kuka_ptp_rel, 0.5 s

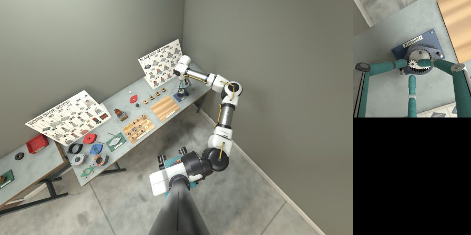R joints 100 44 -101 86 95 -85 -12, 666 -292 101, -2 -2 -100, 59 81 -3, 28, tips 0 -19 200, 17 9 200, -20 12 200. Torso joints 314. Base. Camera 87 -27 1013, 34 -12 -93, -33 -94 0

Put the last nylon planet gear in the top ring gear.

PTP_REL {A1 2.98, A2 0.53, A3 -0.18, A4 0.33, A5 2.00, A6 -0.95, A7 -0.37}
GRIP(26.4)
SET_middle({middle_x 2.0, middle_y -1.5, middle_z -0.5})
SET_torso({t1 -1.0})
